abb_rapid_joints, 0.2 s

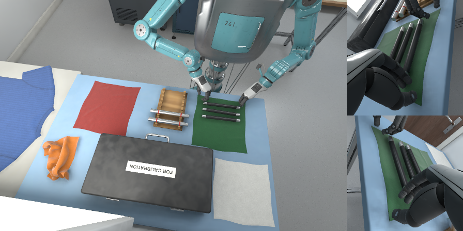R joints 24 47 -61 126 23 -56 26, 334 -107 877, 2 2 -100, 71 71 3, 23, tips 15 28 124, 21 66 125, 5 66 125. L joints 2 33 -32 125 28 -65 -1, 338 122 876, 2 -1 -100, -71 71 -2, 16, tips 16 -33 123, 21 -63 124, 4 -65 125. Torso joints 391. Base. Camera 905 -213 1683, -46 -3 -89, -14 99 3
T_ROB_R: MoveAbsJ [24.1,46.7,-61.2,125.6,23.3,-55.5,25.7], vmax, fine, tool0;
T_ROB_R: g_MoveTo 23.0;
T_ROB_R: Set_thumb [15.1,27.9,124.1];
T_ROB_R: Set_index [21.1,66.0,125.4];
T_ROB_R: Set_middle [4.6,65.9,124.8];
T_ROB_L: MoveAbsJ [2.5,33.0,-31.7,125.3,28.1,-65.2,-1.3], vmax, fine, tool0;
T_ROB_L: g_MoveTo 15.9;
T_ROB_L: Set_thumb [15.9,-32.9,123.1];
T_ROB_L: Set_index [20.8,-62.6,124.2];
T_ROB_L: Set_middle [4.5,-65.0,124.5];
Set_torso [390.7];
Set_base [0.0,0.0,0.0];

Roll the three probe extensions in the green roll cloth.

T_ROB_R: MoveAbsJ [24.1,46.6,-61.2,125.5,23.2,-55.4,25.7], vmax, fine, tool0;
T_ROB_R: g_MoveTo 22.9;
T_ROB_R: Set_thumb [15.2,27.6,124.1];
T_ROB_R: Set_index [21.1,65.8,125.4];
T_ROB_R: Set_middle [4.6,65.6,124.8];
T_ROB_L: MoveAbsJ [2.2,32.8,-31.8,124.9,27.8,-64.7,-1.4], vmax, fine, tool0;
T_ROB_L: g_MoveTo 16.7;
T_ROB_L: Set_thumb [15.4,-31.4,123.5];
T_ROB_L: Set_index [20.8,-63.6,124.9];
T_ROB_L: Set_middle [4.4,-65.0,124.3];
Set_base [0.0,-0.1,0.0];
